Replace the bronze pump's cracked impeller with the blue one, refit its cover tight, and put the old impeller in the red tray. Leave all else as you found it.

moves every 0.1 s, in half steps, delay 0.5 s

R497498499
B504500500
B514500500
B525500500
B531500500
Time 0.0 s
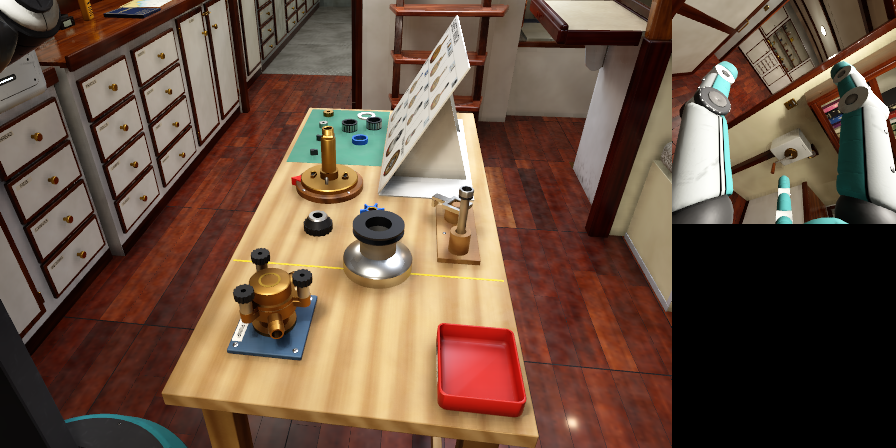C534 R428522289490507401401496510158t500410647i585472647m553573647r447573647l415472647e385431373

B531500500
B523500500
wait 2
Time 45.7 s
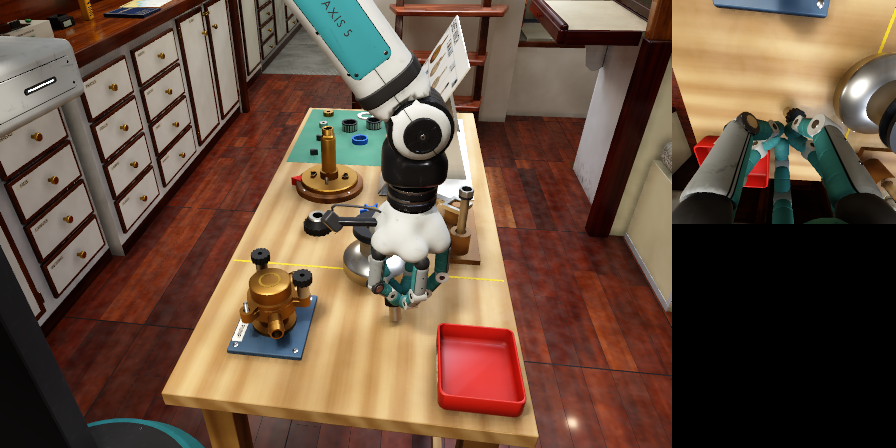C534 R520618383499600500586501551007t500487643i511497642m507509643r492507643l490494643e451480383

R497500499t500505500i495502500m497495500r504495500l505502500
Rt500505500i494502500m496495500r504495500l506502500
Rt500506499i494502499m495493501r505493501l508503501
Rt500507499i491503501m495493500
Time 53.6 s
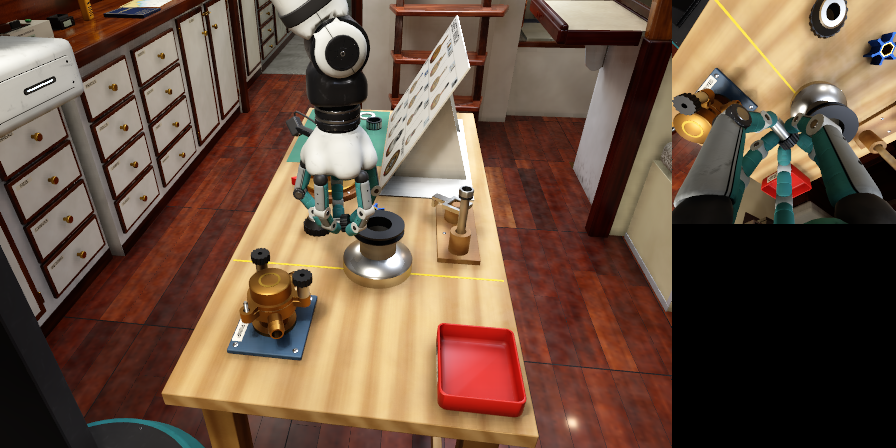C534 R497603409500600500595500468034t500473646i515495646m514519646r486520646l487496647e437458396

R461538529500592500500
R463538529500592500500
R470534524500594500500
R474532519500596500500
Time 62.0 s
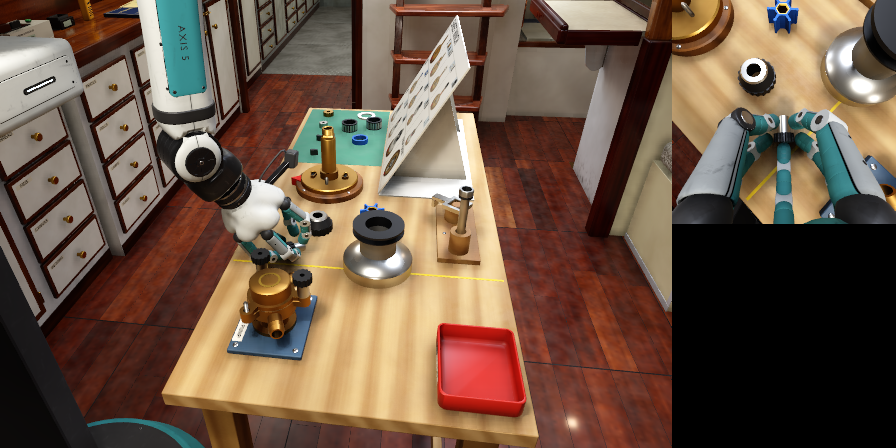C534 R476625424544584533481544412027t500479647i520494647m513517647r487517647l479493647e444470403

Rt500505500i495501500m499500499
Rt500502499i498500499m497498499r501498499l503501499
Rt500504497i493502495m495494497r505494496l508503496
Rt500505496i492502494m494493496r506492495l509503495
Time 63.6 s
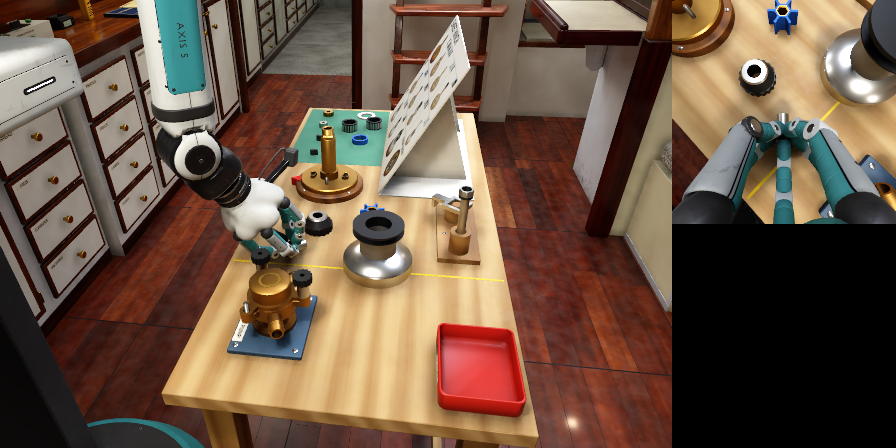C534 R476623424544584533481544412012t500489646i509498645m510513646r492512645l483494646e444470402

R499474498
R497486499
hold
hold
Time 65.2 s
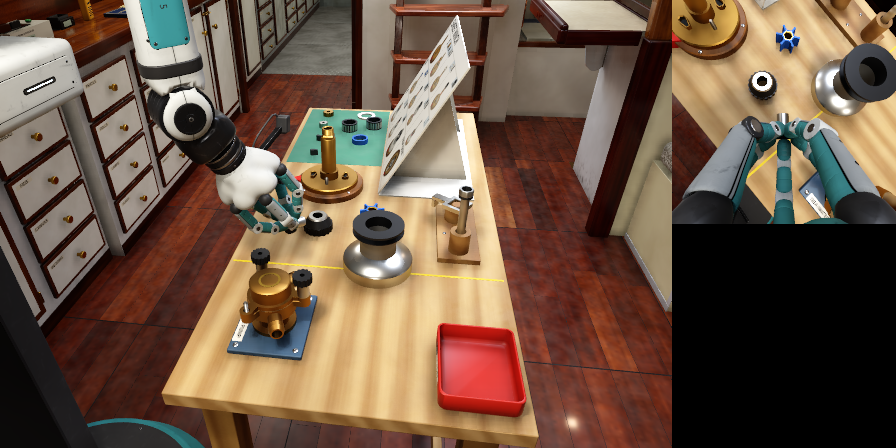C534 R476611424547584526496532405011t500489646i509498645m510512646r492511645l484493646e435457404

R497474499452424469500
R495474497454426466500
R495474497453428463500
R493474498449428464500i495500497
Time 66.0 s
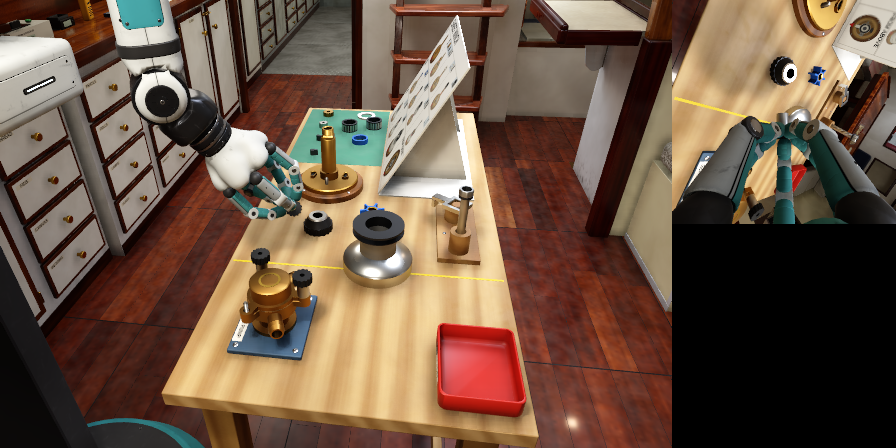C534 R476603424558578522578455456010t500490645i509499645m510512646r493511645l484493646e429453406

R493486498441428487500
R494490500457448490500
R497496499480478496500
hold
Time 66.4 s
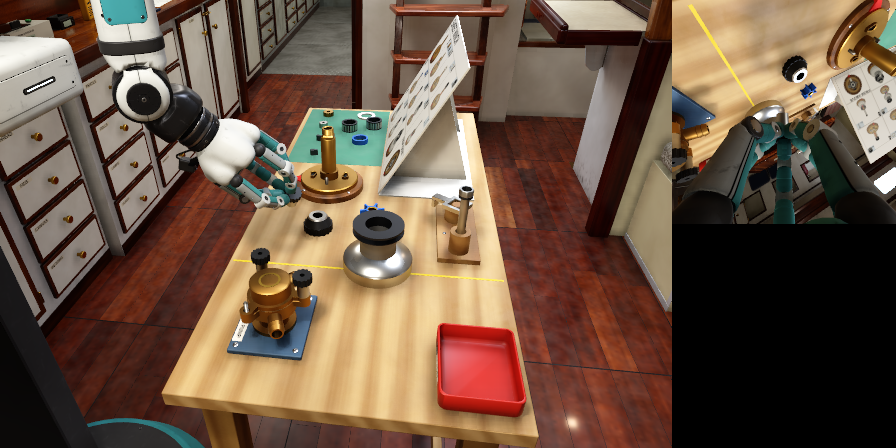C534 R475598424563574524570432523010t500490645i509498645m510512646r493511645l484493646e427451405

Rt500501500i497500499m497498498r501498499l503502498
R497498499502500499500
R495506497505500488500
R495516497512500471500
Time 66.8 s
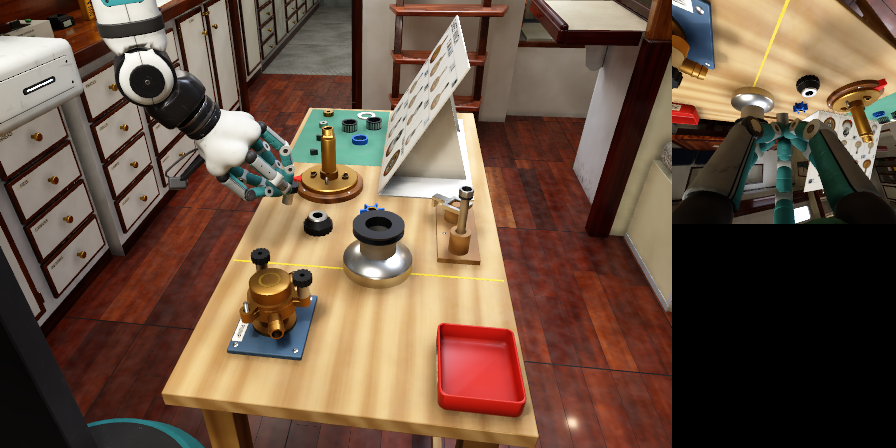C534 R474596424558578523540448576010t500490645i509498645m510512646r493511645l484493646e423446404

R495524497515500460500t500502499i496500498m497497498l503503498
R497534497511500469500i495500497m496496497r502497498l504503498
R495546497t500503498l505503497
R497552497l504503498
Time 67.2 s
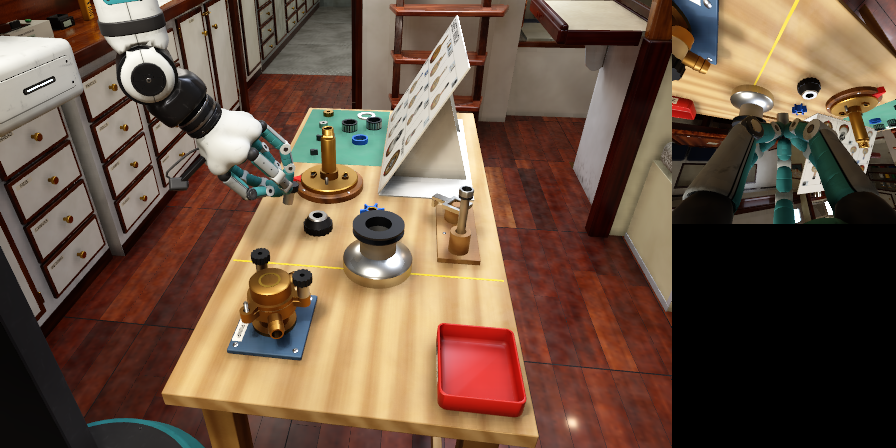C534 R475596424559577523537449577011t500489646i509498645m510513646r493511645l484493645e425448405

R497554497t500501499i497499498m497498498r501498499l503502498
R497552499i497499499
R497548499
R497540499l503503499
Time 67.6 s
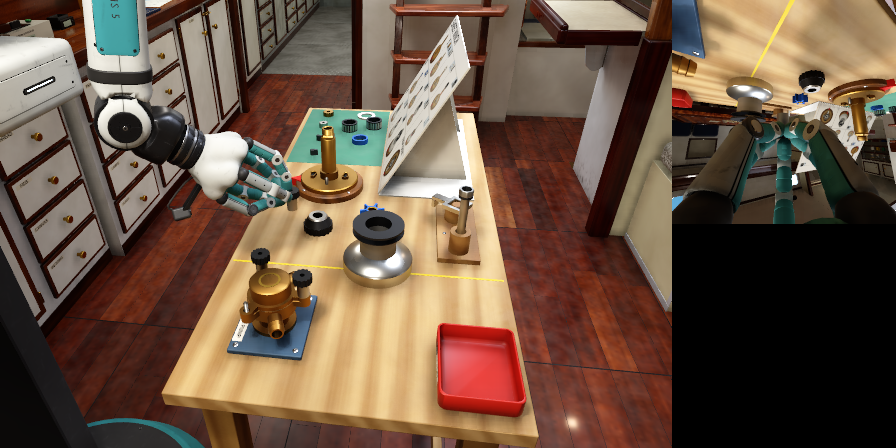C534 R474601424574561528525436573010t500489645i509498645m510513646r493511645l484493645e436461409

R497530499
R497522499
R497516499
R497510499i497500498m497497498l503503498
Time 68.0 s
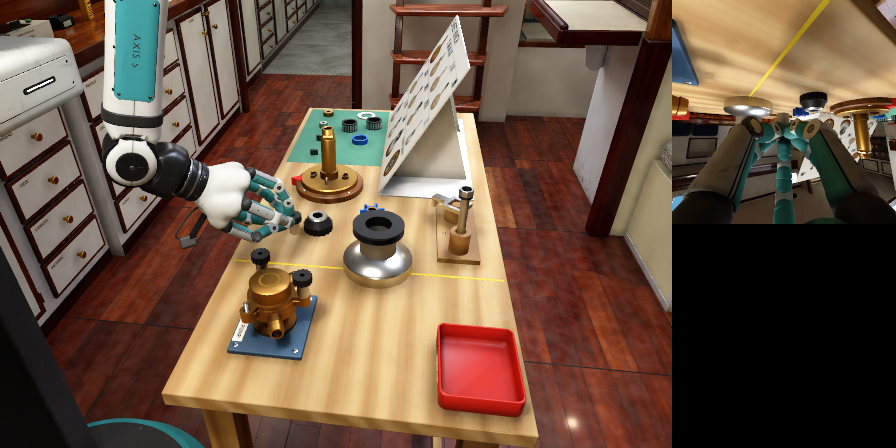C534 R474613424574560529524436572010t500489645i509498645m510513645r493511645l484493645e444475412

R497506499t500502499i496500498m496496498l504503498
R497504499t500503498i495500497r502497498l504503497
R497502499t500501499i497500498m497497498r501499499l503503498
R497500499i497500499
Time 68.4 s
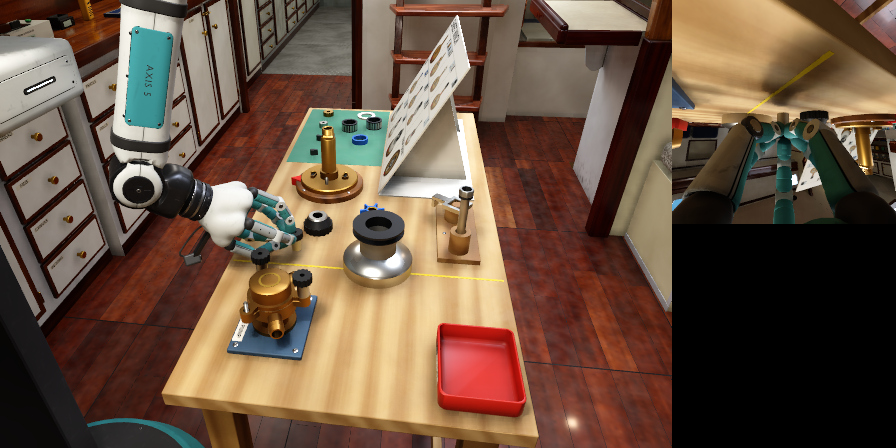C534 R474621424574560529524436572010t500489645i509498645m510513645r493510645l484493646e447484414

Rt500501500
Ri496500499r501498499
Rt500503499i496500498m496496498r501497499l504503498
Rt500502499r501498499
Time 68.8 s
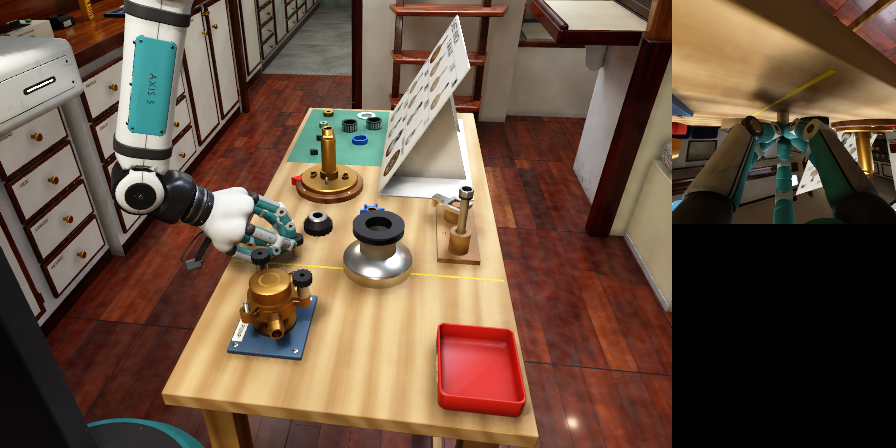C534 R474623424574560529524436573010t500489645i509498645m510512646r493510645l484493646e448486414

Ri497499498m497497498l503502498
hold
Rt500498500i500498500m499499499r499501500l501502499
Rt500491501i509496501m503505500r495506501l495500500
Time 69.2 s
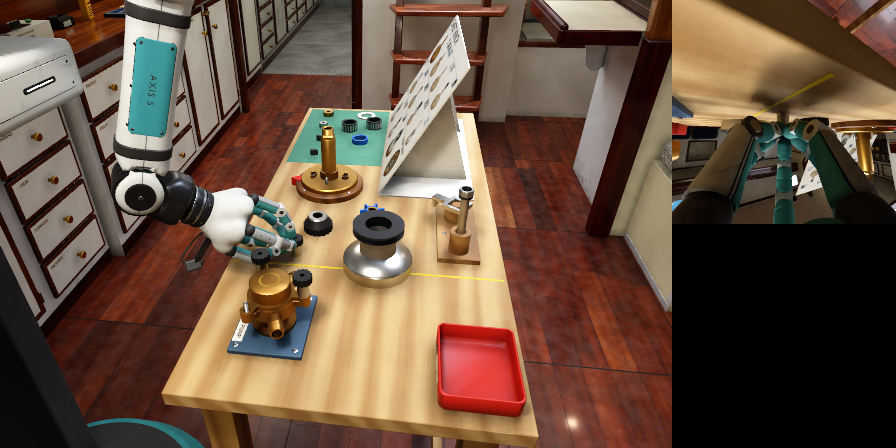C534 R474623424574560529524436572010t500489645i509499645m510513646r493510645l484493646e448486414

Rt500484502i516494502m506509501r491511502l490499501
Rt500485501i517494501m507510501r491511502l490498501
Rm505507501r494508501
hold
hold
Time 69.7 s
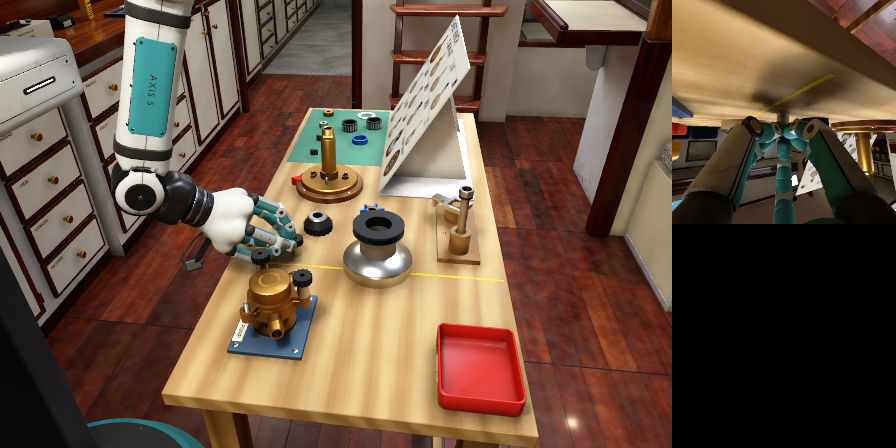C534 R474623424574560529524436572010t500489645i509498645m510513646r493510645l484493646e448486414

hold
hold
R492494496
R486488494
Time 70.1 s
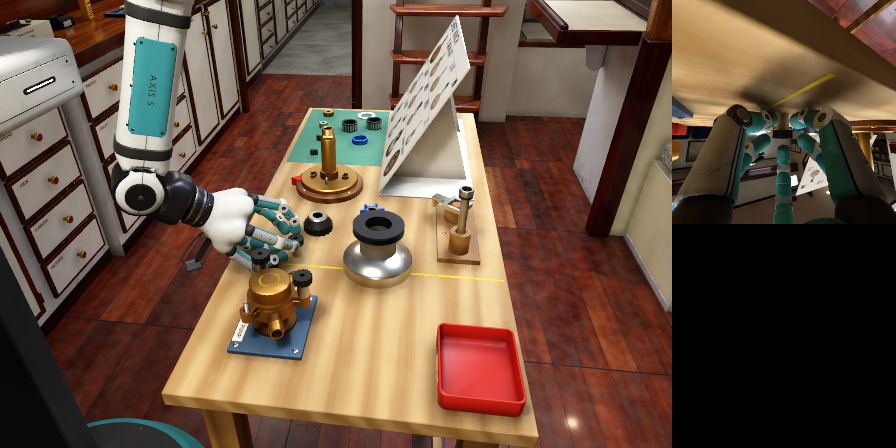C534 R474623424574560529524436573038t500473647i525492646m516522646r484521646l475492646e448486414

R481484491
R476480489
R471476488
R471478488
R481486493
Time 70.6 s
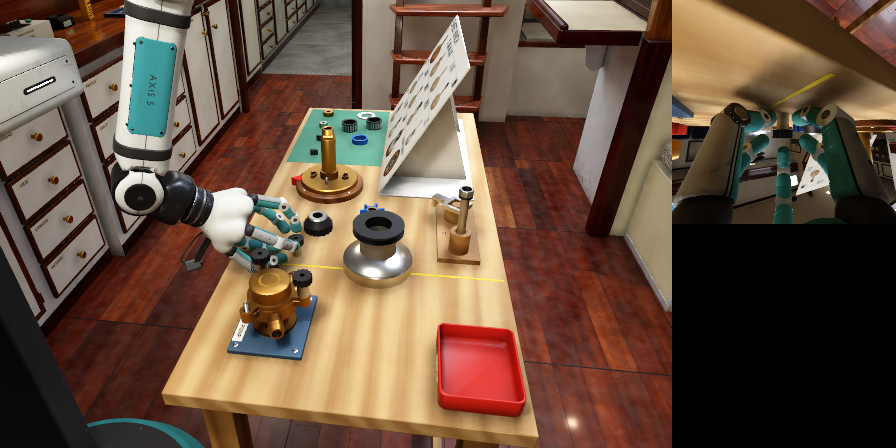C534 R474623424574561529524436573041t500472647i527491646m517523647r483523646l473492647e448486414

R492494496
hold
hold
R500492500496500508500
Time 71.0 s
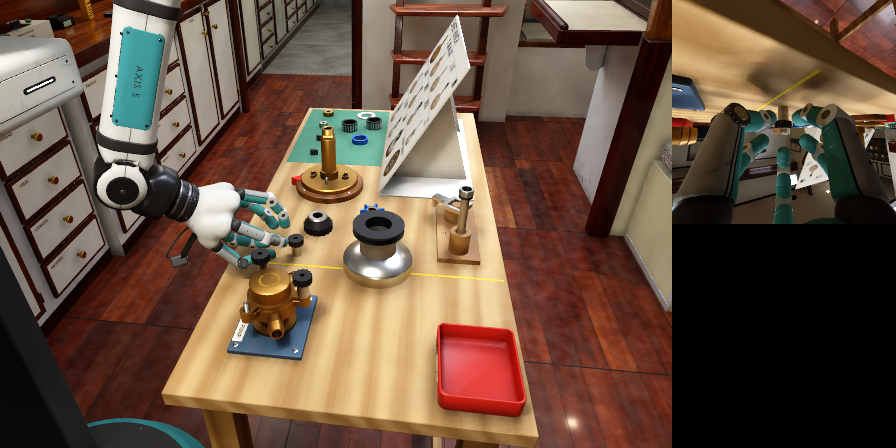C534 R469619422574561529524436573041t500472647i527491646m517523647r483523646l473492647e447483413

R500484500493500519500
R500478500491500526500
R502476499489500531500
R511476503486500536500
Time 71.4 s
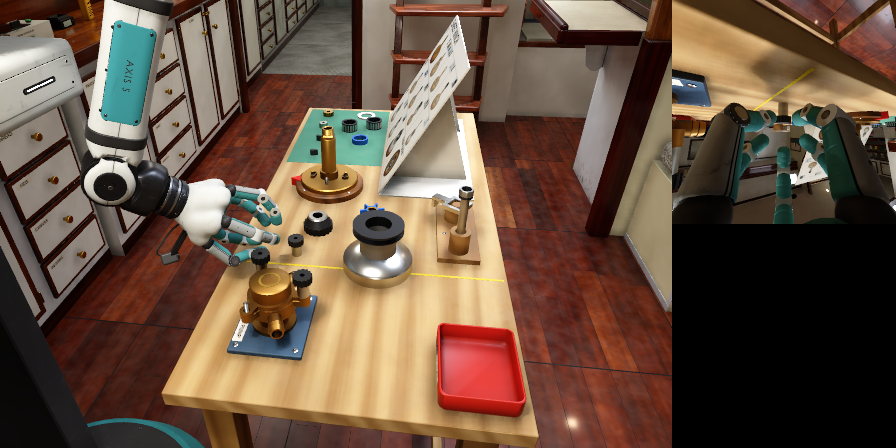C534 R467618421574561529524436573041t500472647i527491646m517523647r483523646l473492647e447482413

R519478507485500538500
R526484511485500538500
R533490513485500540500
R533496513484500543500
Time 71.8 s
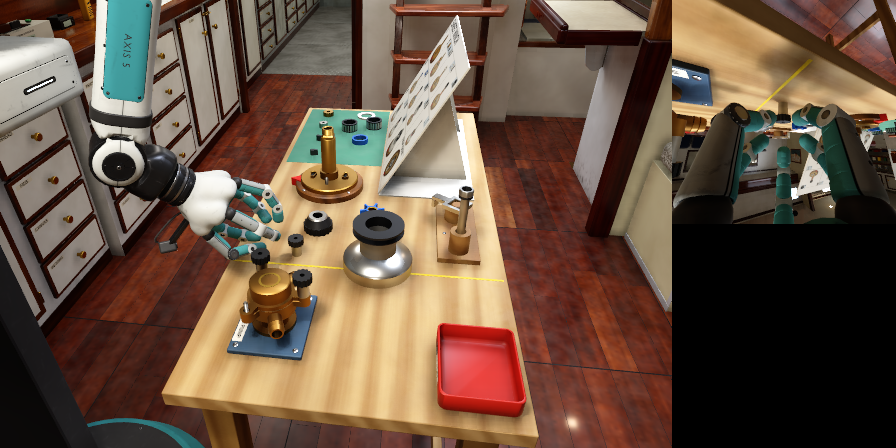C534 R467615421566570526532442575041t500472647i527491646m517523647r483523646l473492647e442471411

R528500510482500543500
R519506507485500538500
R511512503489500531500
R506512500491500524500
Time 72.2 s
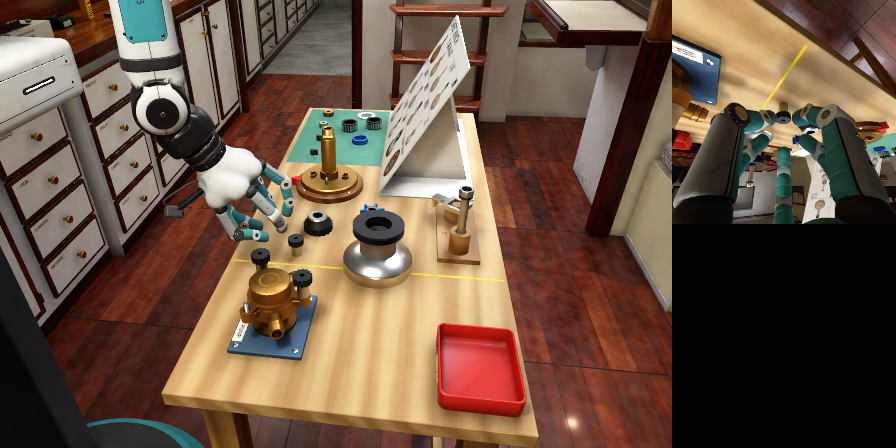C534 R470612423545588517545461581041t500472647i527491646m517523647r483523646l473492647e432456407

R503510501492500521500
hold
R497500499499500504500
hold
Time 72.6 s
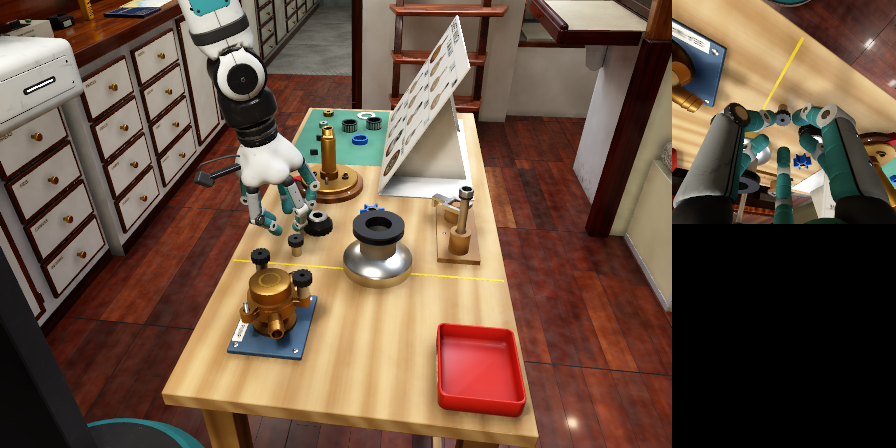C534 R476612425516599506553487584041t500472647i527491646m517523647r483523646l473492647e432456407

hold
hold
hold
hold
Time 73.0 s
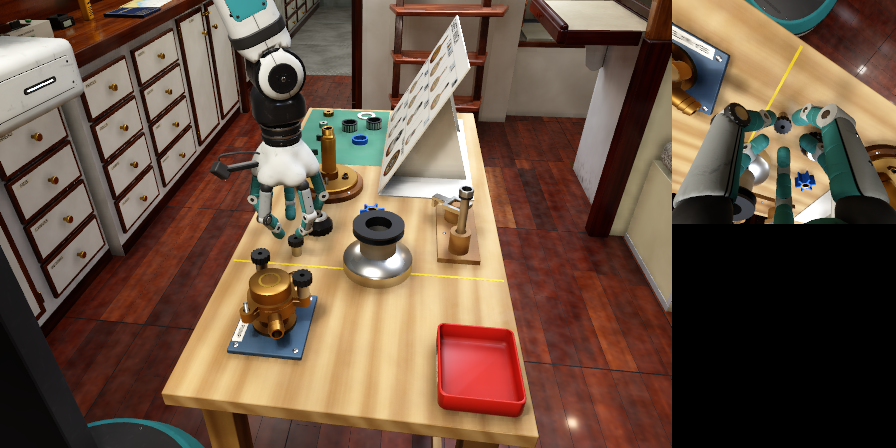C534 R477615425501600500554499584041t500472647i527491646m517523647r483523646l473492647e435460409

R497488499t500502500i497501500m498498500r502498500l502500500
R497480499499506498500t500503499i496501499m497496499r503497499l504501499
R499476496499544498500t500501500i499500500m499499500r501500500l501500500
R498476492500582500500t500501500i499500500m499499500r501499500l501500500
R500476485501600502500t500503499i496501498m497496498r503496498l505502498
R502476479500604500500t500501500i500500501m500501500r500500501l500500501
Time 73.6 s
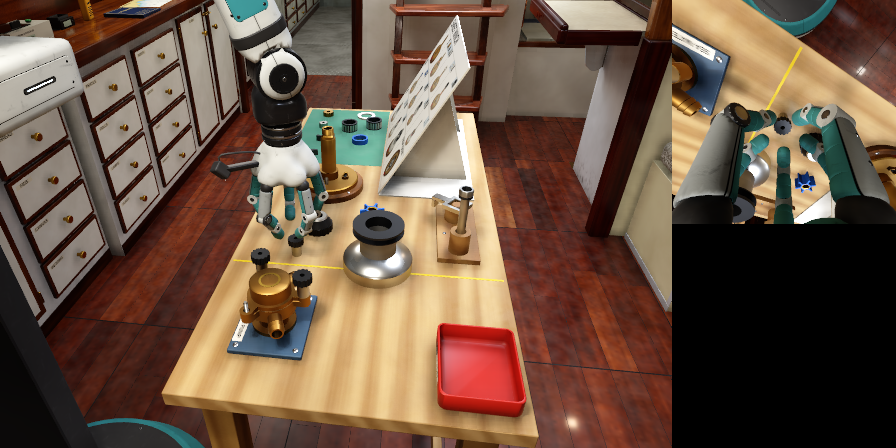C534 R477615425500600500554500584041t500472647i527491646m517523647r483523646l473492647e435460408

R505476469500602500500r499501501l499500501
R504480459500602500500m502502501
R506480452500604500500r499501500
R507476448500602500500l499500500
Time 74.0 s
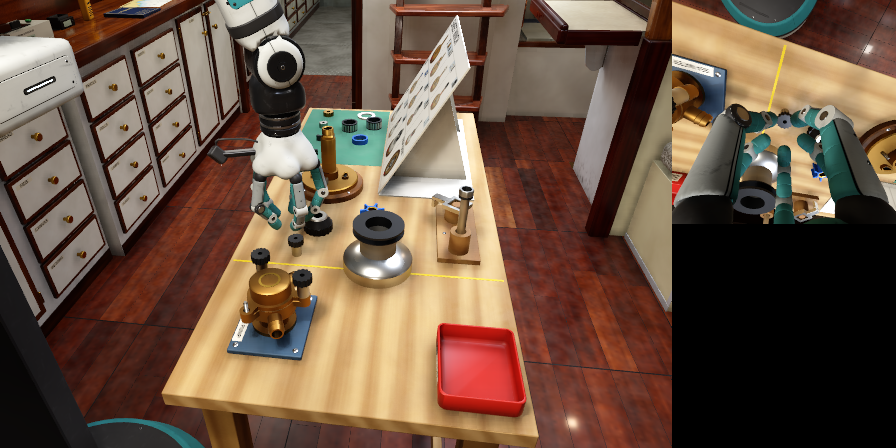C534 R477610424500600500584500555036t500474646i525492646m515521646r485521646l476492646e433456407

R508476445500602500500
R507476443500602500500
R507480441500602500500
R509486441499602498500
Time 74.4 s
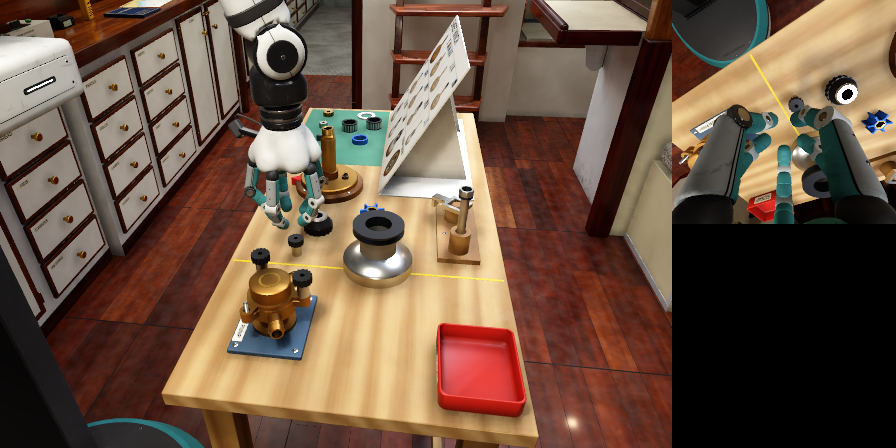C534 R478606418500600500599500488035t500475646i525492647m515521646r485521647l476492647e432454403

R509492441500604500500
R507496441500604500500
R508496445500602500500
R507496450500602500500
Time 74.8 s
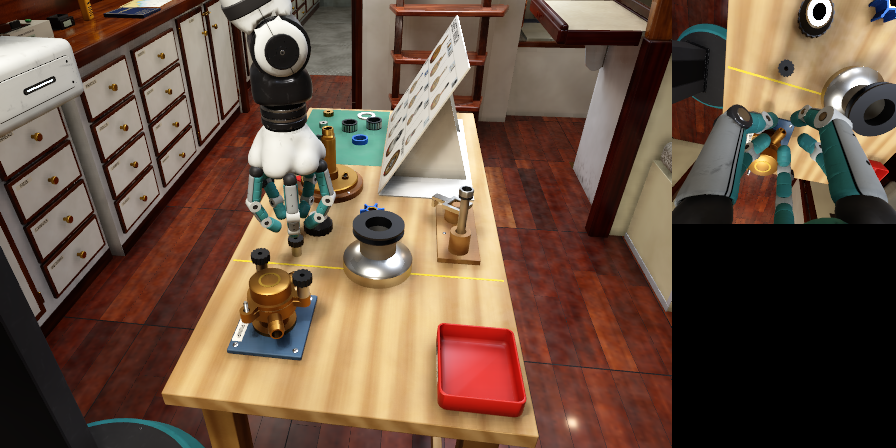C534 R481601406500600500562500421036t500475646i525492647m515521646r485521646l475492647e430450396

R505500456498602501500
R503504463498602501500
R502510472499602498500
R501516483499596498500
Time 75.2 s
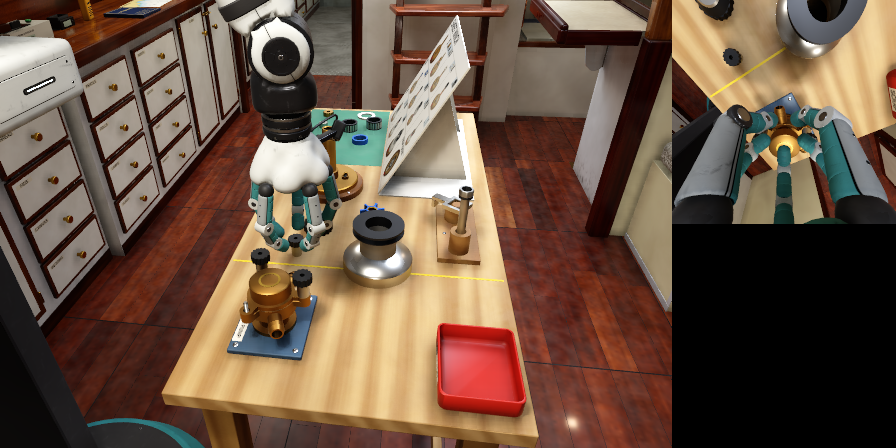C534 R483599392500600501477501403036t500475646i525492647m515521646r485521646l475492647e430449387

R499520492500558500500
R497522497500520500500
R497520499
R497514499
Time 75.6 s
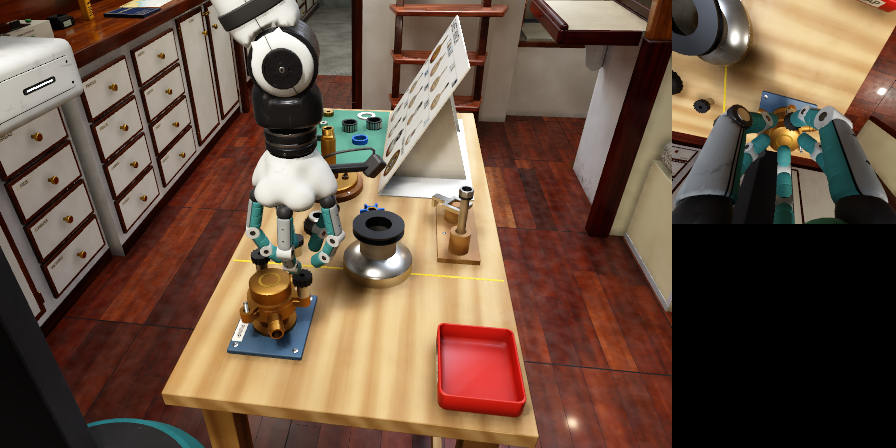C534 R485600384500600500421500439036t500475646i525492647m515521646r485521646l475492647e431450383

R497506499
hold
hold
R497498499500498500500t500501500i498501499m499499500r501499500l502500499
